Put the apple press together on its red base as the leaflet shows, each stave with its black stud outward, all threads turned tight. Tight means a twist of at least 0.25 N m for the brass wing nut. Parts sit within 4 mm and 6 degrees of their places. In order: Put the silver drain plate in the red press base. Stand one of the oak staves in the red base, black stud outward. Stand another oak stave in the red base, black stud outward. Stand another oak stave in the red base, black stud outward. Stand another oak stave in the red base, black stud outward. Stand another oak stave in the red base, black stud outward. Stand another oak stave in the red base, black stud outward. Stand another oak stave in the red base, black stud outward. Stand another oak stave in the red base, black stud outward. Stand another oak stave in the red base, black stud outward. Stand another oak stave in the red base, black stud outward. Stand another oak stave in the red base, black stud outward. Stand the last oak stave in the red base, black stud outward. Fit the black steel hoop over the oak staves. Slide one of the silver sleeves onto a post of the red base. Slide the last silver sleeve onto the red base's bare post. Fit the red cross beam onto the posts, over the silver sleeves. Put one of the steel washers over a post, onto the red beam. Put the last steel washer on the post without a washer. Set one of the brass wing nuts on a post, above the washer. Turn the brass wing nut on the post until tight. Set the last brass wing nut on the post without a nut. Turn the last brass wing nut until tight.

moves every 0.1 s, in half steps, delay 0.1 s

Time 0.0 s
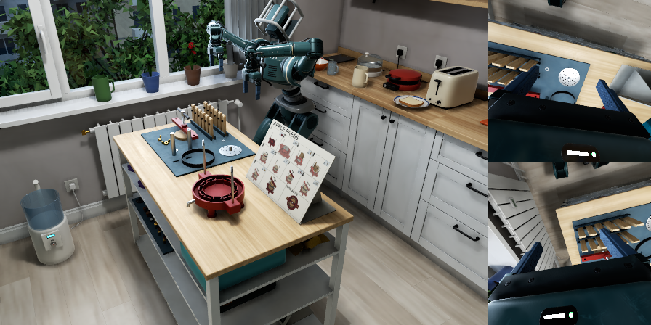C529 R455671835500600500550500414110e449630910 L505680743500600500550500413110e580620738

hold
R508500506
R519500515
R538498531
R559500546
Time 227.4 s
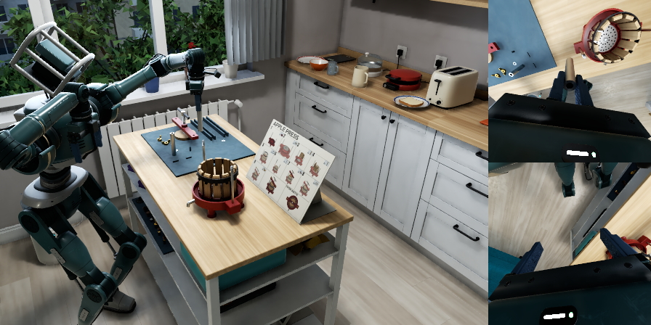C529 R365662554500600500525500597110e341622485 L452656641500600499501499400021e404625694

L516498454
L508528475
L504538493
L502530499
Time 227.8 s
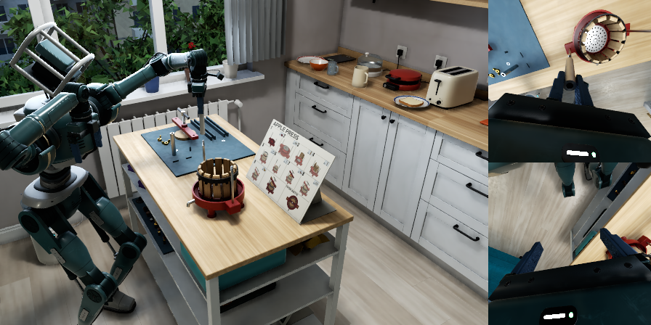C529 R366662555500600500525500597110e341623485 L454659634500600500501500400021e407624688

L500516500
hold
hold
hold
L498508501
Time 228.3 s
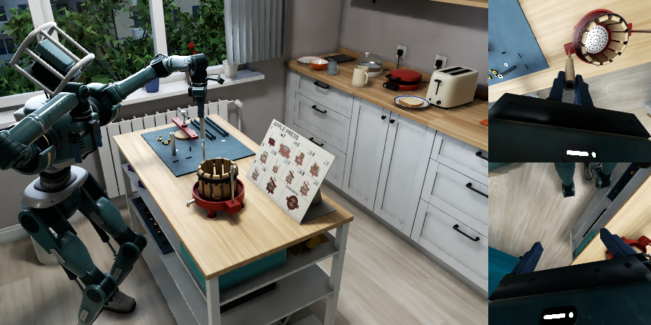C529 R365662554500600500525500597110e341623485 L454661634500600499501499400021e407625689

L498518501
L500522500
L500520500
L500516500
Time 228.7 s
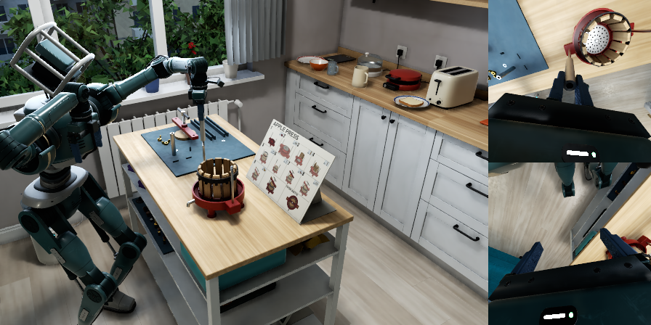C529 R366662554500600500525500597110e341623485 L454665634500600500501500400021e407627690

L501514502
L500508500
hold
hold
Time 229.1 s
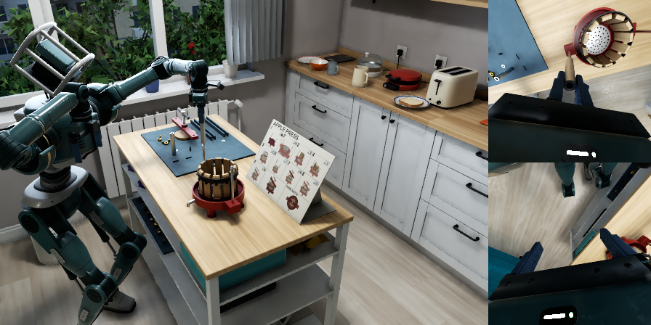C529 R366662554500600500525500597110e341623485 L454667634500600500501500400021e408628690

hold
L500514500
L500532500
L501550502
L500562500
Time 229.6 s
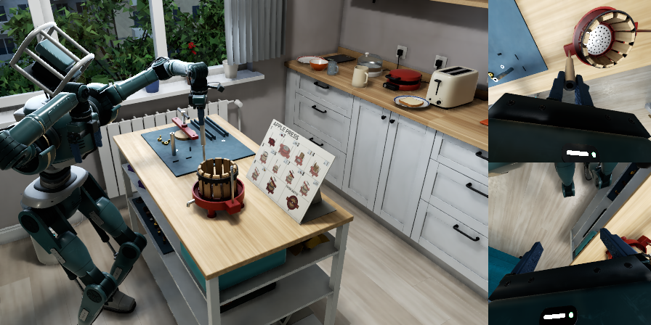C529 R365662554500600500525500597110e341623485 L454672634500600500501500400021e408630691

L500568500
L498568501
L500568500
L500568500
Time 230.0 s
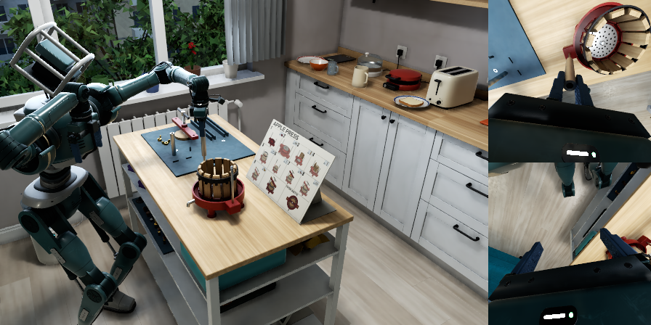C529 R366662554500600500525500597110e341623485 L454686634500600500501500400021e409637693

L500568500498500501500e504522505
L500564500e502518506
L500552500
L498540499
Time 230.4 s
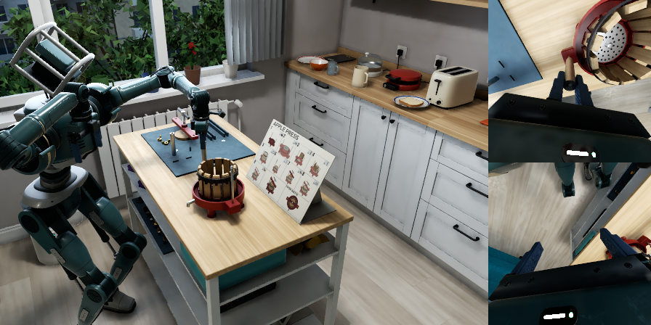C529 R365662555500600500525500597110e341622485 L454700634500600499501499400021e410641694

L500526500
L500518500
hold
hold
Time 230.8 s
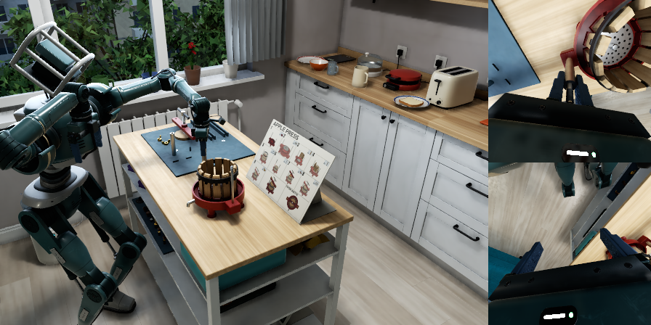C529 R365663555500600500525500597110e341623485 L454706634500600499501499400021e410643694

hold
hold
L500500500500500500512
hold
hold
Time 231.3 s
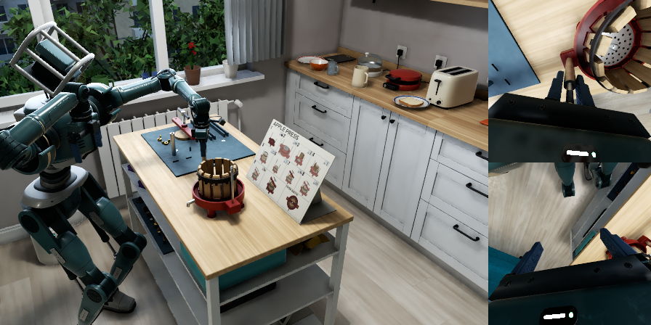C529 R365662554500600500525500597110e341622485 L454706634500600499501499400032e410643694

hold
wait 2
L500482500
L500458500
L500424500
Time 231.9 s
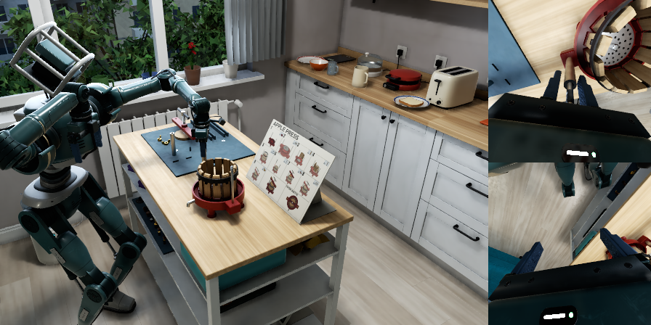C529 R366663555500600500525500597110e341623485 L454703634500600499501499400033e410641694

L499404502
L494404508
L486424523
L469460552
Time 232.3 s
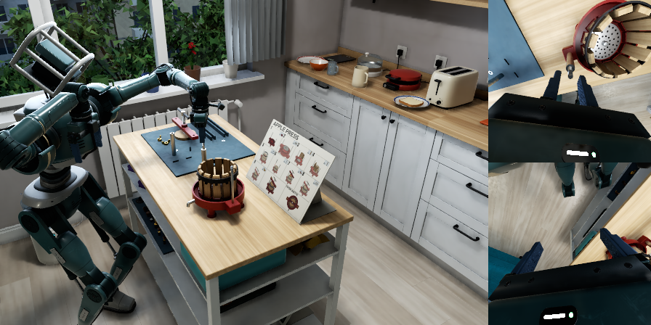C529 R365663554500600500525500597110e341623485 L453684635500600499501499400033e407635696

L451492578e451506576
L442518591e441518585
L441528593500500500503
L441534593
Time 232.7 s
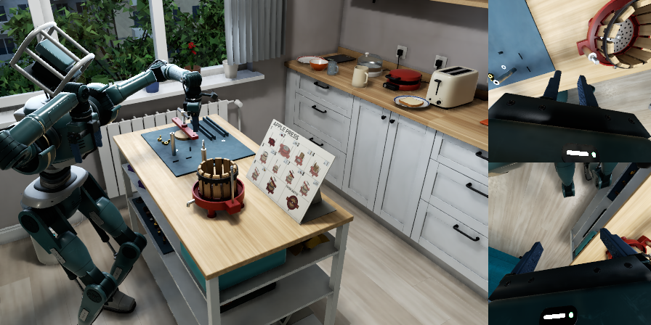C529 R365662555500600500525500597110e341623485 L443684651500600499501499400033e395639713

L441536593
L441536593502500501500
L442534591
L442534591
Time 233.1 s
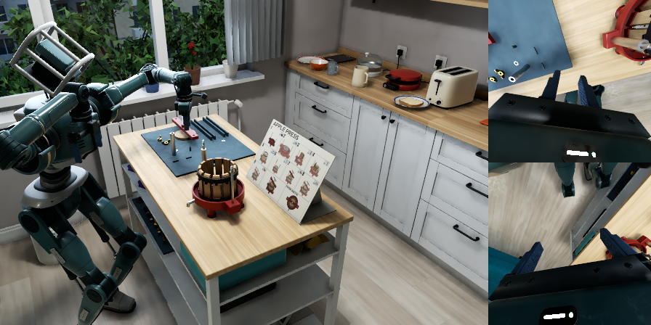C529 R365662555500600500525500597110e341623485 L430691671500600499501499400036e378649728

L442534591
L443534593
L443536593501498502503
L444538590e398558514
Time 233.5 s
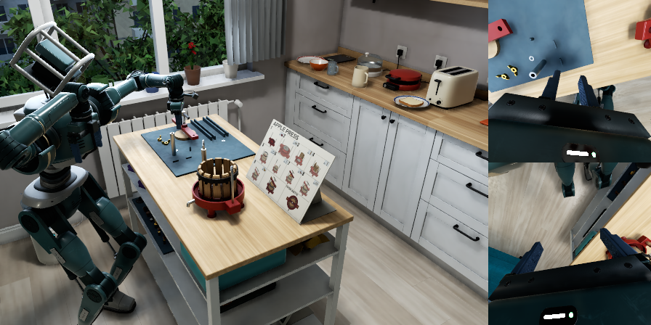C529 R365662555500600500525500597110e341623485 L418699691500600499501499400036e356661735

L445540586e402546505
L455548571e416530498
L468552550e435514497
L483546528
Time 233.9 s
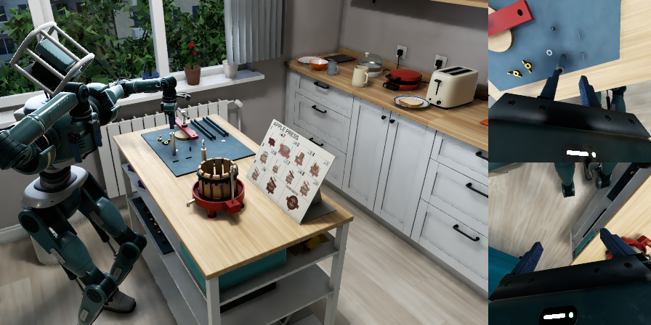C529 R365662555500600500525500597110e341622485 L407708707500600499502499400039e338669735

L494532510
L500516500
hold
hold
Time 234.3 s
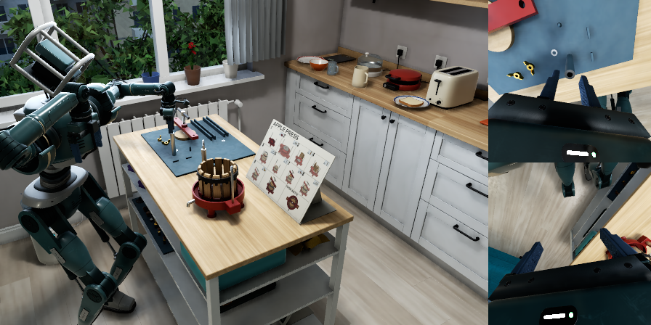C529 R365662554500600500525500597110e341622485 L405714709499600499502499400039e336669735

hold
L502510499
L502522499
L500532500
L499536498
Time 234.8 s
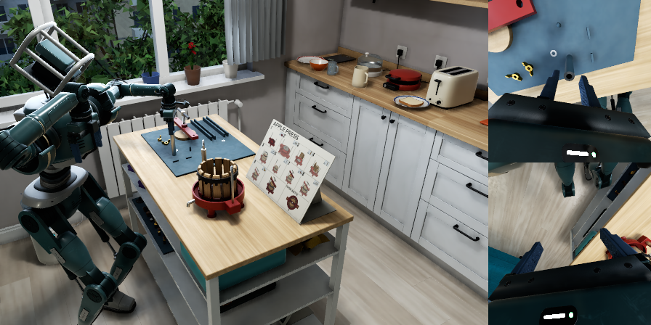C529 R365662554500600500525500597110e341622485 L406717709499600499502499400039e336668735

L499532498
L500524500
hold
hold
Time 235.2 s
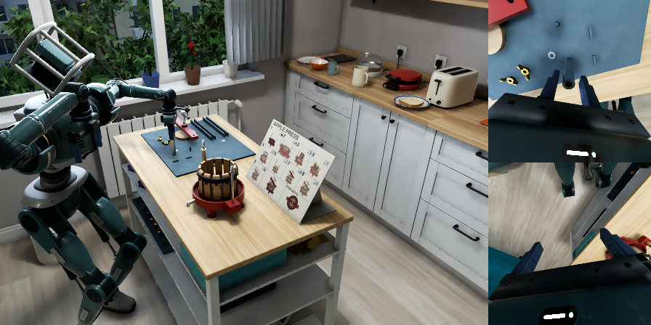C529 R365662554500600500525500597110e341622485 L405723709499600500502500400039e336668735

L500500500
L500500500499500498462
Le498506499
hold
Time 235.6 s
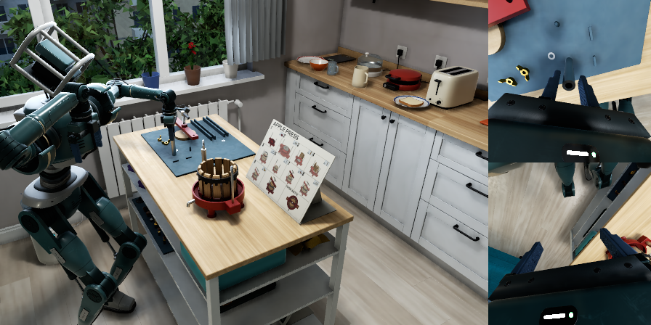C529 R365663554500600500525500597110e341623485 L406723709500600499502499400026e335668735

hold
hold
hold
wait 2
L500488500
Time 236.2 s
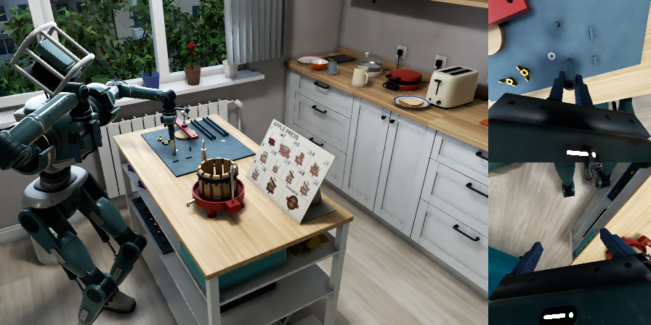C529 R365662555500600500525500597110e341623485 L405723709500600500502500400020e335668735

L500474500
L500456500
L500444500e508502500
L500452500e510504499
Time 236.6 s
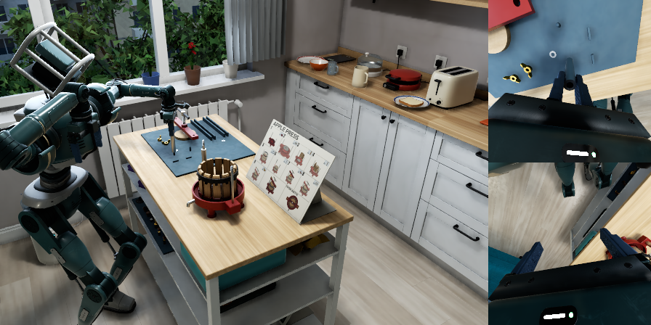C529 R365663554500600500525500597110e341623485 L406715709500600499502499400020e336668735

L500470500e508500500
L500486500e504502499
hold
hold
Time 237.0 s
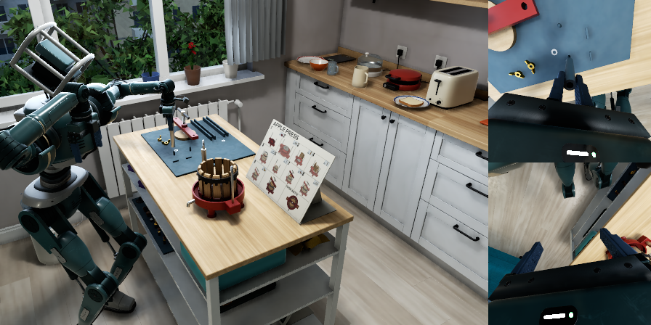C529 R365662555500600500525500597110e341622485 L406711709500600499502499400020e337669735

hold
hold
B503495498
B509487494
B514479490
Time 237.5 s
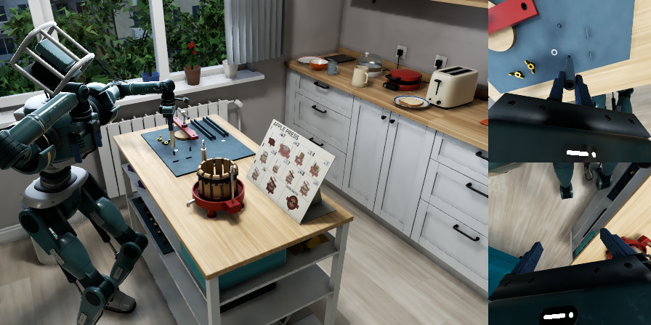C529 R366662553500600500526500597110e341622482 L406711708500600499502499400020e338669733

L501498496502500501500 B516475488
B515477489
B511483492
B506492496
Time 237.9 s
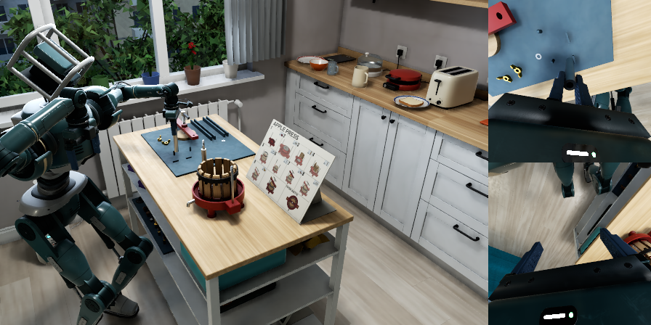C529 R367663540500600500529500596110e340622471 L413711693500600500498500400020e346669721

B509494496
B519490491
B528483486
B529482486
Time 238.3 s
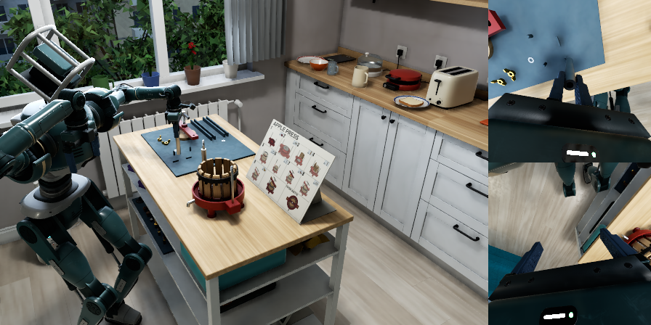C529 R370662534500600500531500595110e343622464 L419711686500600499496499400020e354669714

B520488491
hold
hold
hold
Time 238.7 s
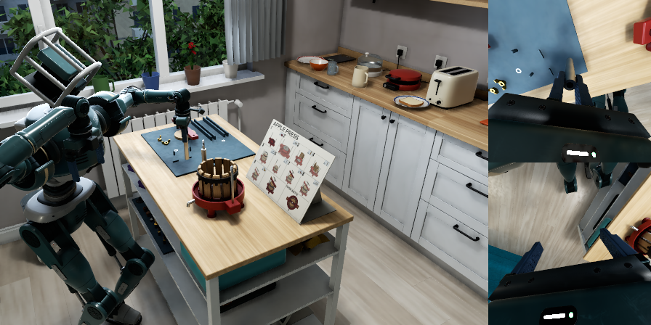C529 R375663526500600500533500594110e345622459 L427711677499600500494500400020e360669709

hold
hold
hold
hold
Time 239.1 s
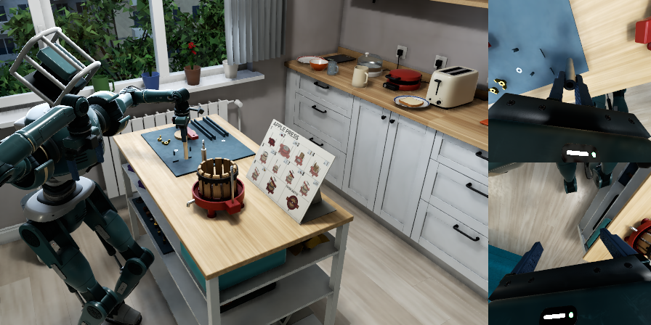C529 R374662527500600500533500595110e344622459 L426711678500600500494500400020e360669709

L501484496e504492501
L504466484e514478504
L509450458
L516444431
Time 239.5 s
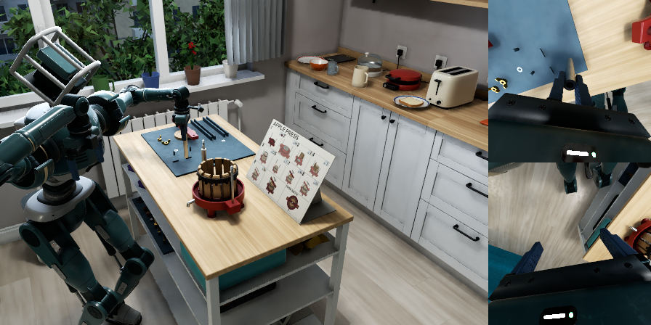C529 R374663527500600500533500594110e344623459 L427706676500600500494500400020e364665710

L521444413500498500500
L522454407
L523456404500498500500
L526456406
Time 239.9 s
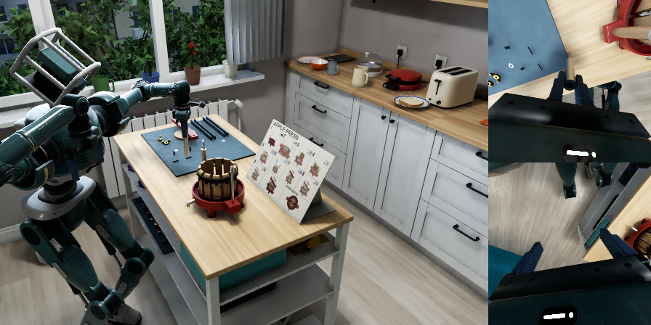C529 R375662527500600500533500595110e344623459 L432695657500600500495500400020e383658707

L529456405498498501500
L532456406e587448455
L537456409
L540454412499498498500
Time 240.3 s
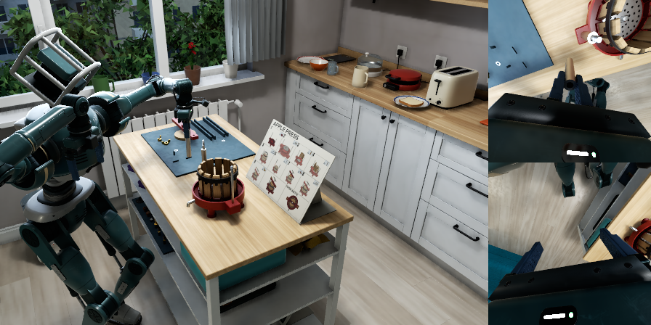C529 R375662527500600500533500595110e344622459 L438685637499600500496500400020e403647697

L544454411
L549454414499498498500
L554454417
L556454418
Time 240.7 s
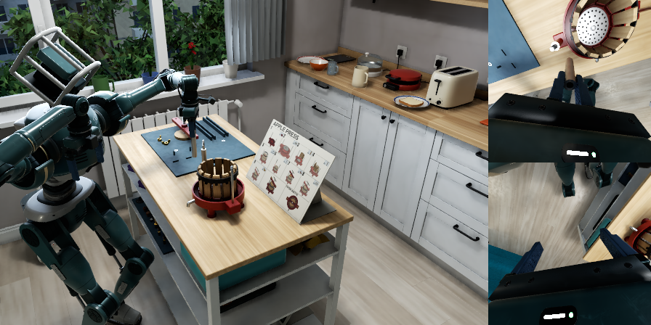C529 R374663527500600500533500595110e344622459 L448676618500600500498500400020e418638681

L559454421498498499500e545460417
L564454424e538460413
L569454427499498498500e532464408
L572454430e529468403
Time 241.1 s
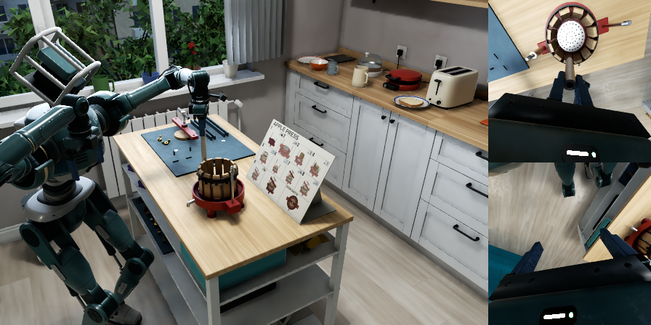C529 R374663527500600500533500595110e344622459 L461666601500600499499499400020e427630662

L572456432499498498500
L573458434
L570464439
L565474444501498498500
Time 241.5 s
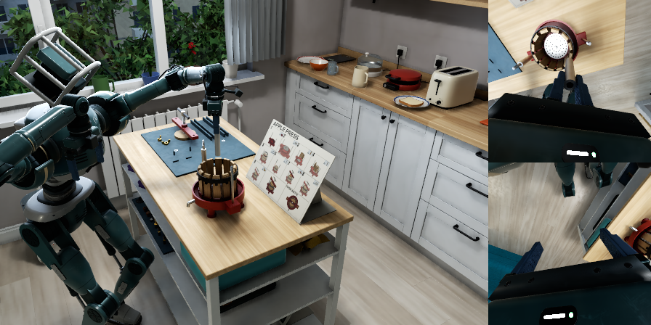C529 R375662527500600500533500595110e344622459 L476656587500600499500499400020e431625638

L551498459
L534524474
L520534490
L508530498
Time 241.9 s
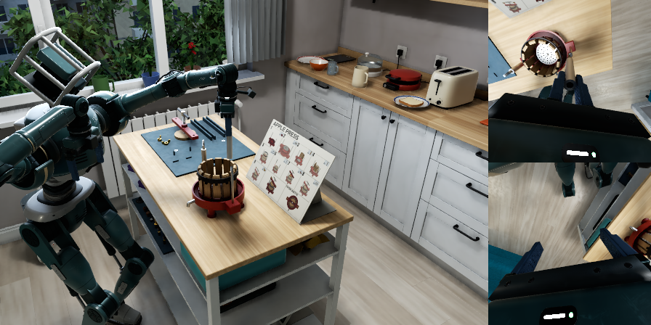C529 R374663527500600500533500595110e344622459 L486657579501600500501500400020e431627625

L500518500
hold
hold
hold
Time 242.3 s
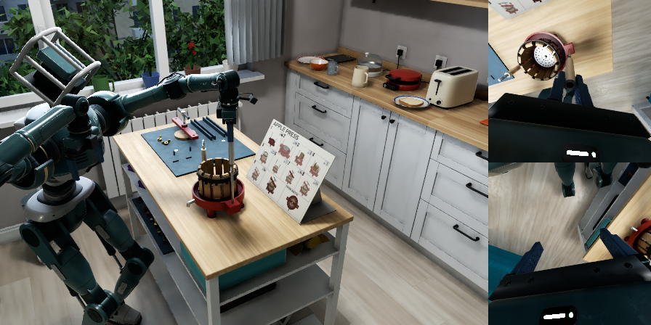C529 R375662527500600500533500595110e344622459 L486661579501600500501500400020e432628626

hold
hold
L501498502
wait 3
L502510499
L502520499498500501500
L502524499
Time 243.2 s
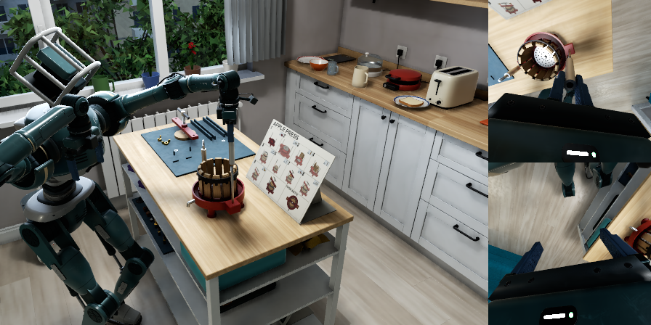C529 R374662527500600500533500595110e344622459 L486663579501600499501499400020e432629627

L500520500
L498518501
L500514500
L501508502
